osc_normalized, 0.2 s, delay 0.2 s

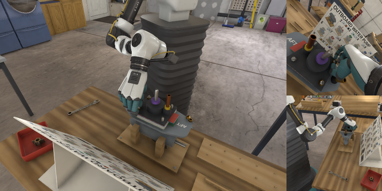R 418 -459 190, 0 -1 -100, 68 -74 0, 6, tips 18 32 106, 20 62 107, 6 43 72, -10 40 63, -22 40 57. Base. Camera 781 -631 562, -70 38 -61, 47 88 1

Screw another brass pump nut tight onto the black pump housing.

[0.001, 0.005, -0.002, 0.010, 0.004, 0.018, 0.87, -0.006, 0.001, -0.007, 0.000, 0.000, 0.000, 0.000, 0.000, 0.000, 0.001, 0.000, 0.009, 0.000, 0.000, 0.000, 0.000, 0.000, 0.000]
